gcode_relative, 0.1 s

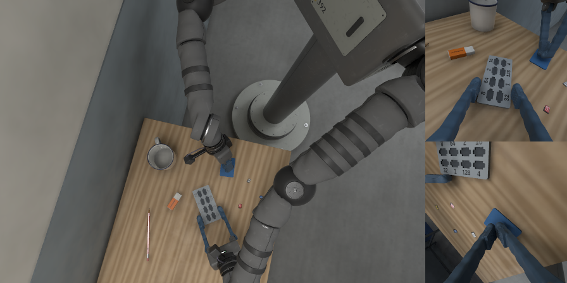R 479 205 23, -10 46 -88, 19 -86 -47, 0. L 607 332 22, -2 -79 -61, -100 3 0, 60. Camera 544 231 889, -6 -15 -99, -90 43 -1

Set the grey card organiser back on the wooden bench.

T1 G91 G1 X0.2 Y-0.5 Z-0.2
T2 G91 G1 X0.0 Y0.0 Z0.0 A0.0 B0.0 C0.0 S51.1
